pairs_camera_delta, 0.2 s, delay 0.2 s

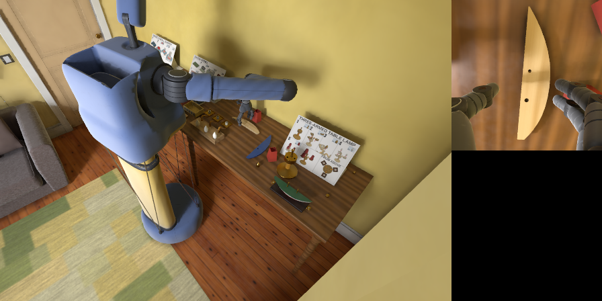R 153 -241 1884, 2 66 75, 70 -55 46, 94, tips 0 -59 177, 15 57 178, -15 58 178. Base. Camera 2082, 0 -68 -74

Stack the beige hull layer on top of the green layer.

position x=+2 y=+5 z=+5 rotation rx=+0.1 ry=+0.5 rz=+0.5 grip=+4 thumb thumb_x=+0 thumb_y=-3 thumb_z=+0 index index_x=+0 index_y=+2 index_z=+0 middle middle_x=+0 middle_y=+2 middle_z=+0 | base forward=+0 left=+0 turn_left=+0.0
